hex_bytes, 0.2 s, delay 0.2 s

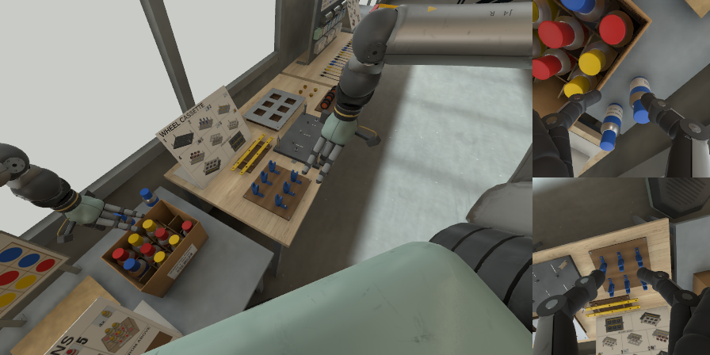R 187 428 404, 0 100 0, -65 0 -76, 37, tips 0 -28 145, 23 102 129, 0 26 147, -23 100 132. L -498 604 267, 10 100 1, -99 10 -4, 46, tips 0 32 145, 23 -102 129, 0 -31 147, -23 -101 130. Base. Camera 803, 0 79 61, 100 0 0

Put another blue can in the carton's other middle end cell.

800800800800800800B558008008008008008008008008008008008007458338058057AC3FBA22800800800800800800800800800800800800800800800
